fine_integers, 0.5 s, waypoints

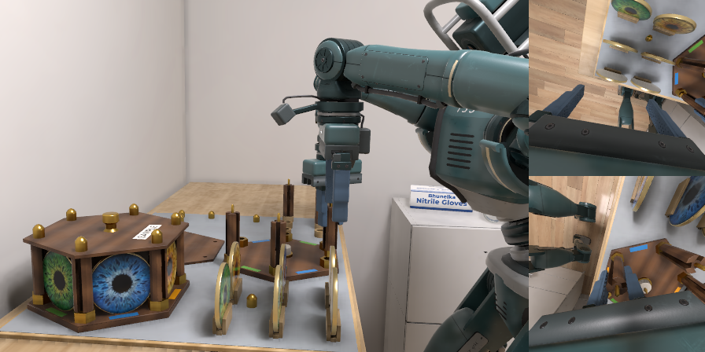R 367 37 119, -1 0 -100, 89 45 0, 27. L 385 288 207, 0 0 -100, 0 -100 0, 110. Base. Camera 467 1045 373, 3 -99 -17, -100 -4 1
36665,3702,11922,-16436,-26701,6,2727,38533,28806,20665,31412,0,-1,11000,0,0,0

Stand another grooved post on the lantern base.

36754,3681,10851,-16442,-26695,-4,0,38549,28789,20688,31412,0,-2,11000,-15,-23,-1
